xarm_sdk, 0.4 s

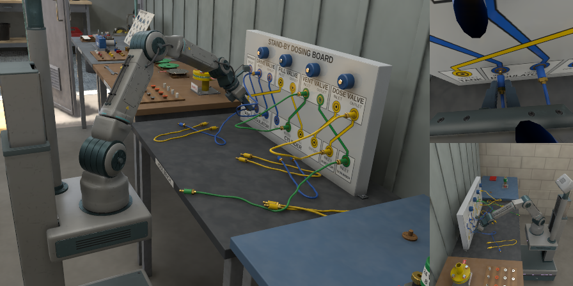R 716 228 105, 65 -4 -76, -7 -100 0, 14. Base. Camera -189 -1175 604, 44 82 -37, 89 -46 4
arm.set_servo_cartesian([715.7, 227.8, 105.3, -179.8, -40.8, -4.0])
arm.set_gripper_position(108)
base.move(0.0, 0.0, 0.0)

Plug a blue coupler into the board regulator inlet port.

arm.set_servo_cartesian([742.8, 226.9, 104.4, -179.9, -43.7, -3.7])
arm.set_gripper_position(3)
base.move(-0.8, 0.0, 0.1)
